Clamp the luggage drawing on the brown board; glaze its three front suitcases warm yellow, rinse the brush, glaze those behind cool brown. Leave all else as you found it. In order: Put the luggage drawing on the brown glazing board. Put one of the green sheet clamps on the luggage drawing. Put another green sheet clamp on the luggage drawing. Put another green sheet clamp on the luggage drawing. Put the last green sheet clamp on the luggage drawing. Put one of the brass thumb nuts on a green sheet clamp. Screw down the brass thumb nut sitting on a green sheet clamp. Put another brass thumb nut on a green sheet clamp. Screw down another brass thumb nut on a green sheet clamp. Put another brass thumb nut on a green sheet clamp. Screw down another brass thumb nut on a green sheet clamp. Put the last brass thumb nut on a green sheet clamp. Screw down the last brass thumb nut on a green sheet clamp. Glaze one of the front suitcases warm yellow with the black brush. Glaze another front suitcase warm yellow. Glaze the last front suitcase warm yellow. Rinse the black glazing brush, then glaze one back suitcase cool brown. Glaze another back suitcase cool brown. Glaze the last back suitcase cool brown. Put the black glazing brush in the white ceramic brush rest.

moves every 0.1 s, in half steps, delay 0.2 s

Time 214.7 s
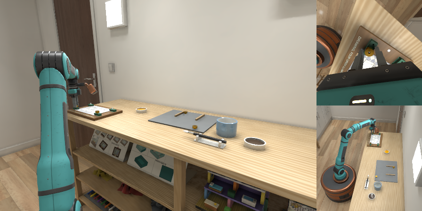C513 R352574567500600499467500594033

R500496497502360501500
R500496497502360501500
R500498497502358501500
R500498497500358500500
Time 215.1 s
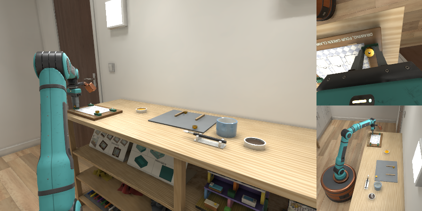C513 R352574566500600500408500540033

R500498497500360500500
R500496497500360500500
R500496497499360502500
R500496497499358502500
